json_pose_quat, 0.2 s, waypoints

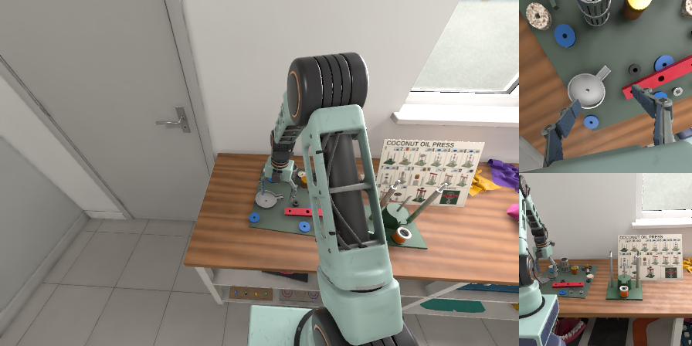R 525 95 82, -1 -1 -100, -25 -97 1, 110. Base. Camera 1 139 737, 70 4 -71, 6 -100 0
{"arm": {"position": [0.525, 0.095, 0.082], "rotation": [0.003, 0.992, -0.128, -0.003], "gripper": 0.110}, "base": [0.000, 0.000, 0.000]}

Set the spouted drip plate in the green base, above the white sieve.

{"arm": {"position": [0.544, 0.139, 0.069], "rotation": [-0.001, 0.991, -0.132, -0.003]}}
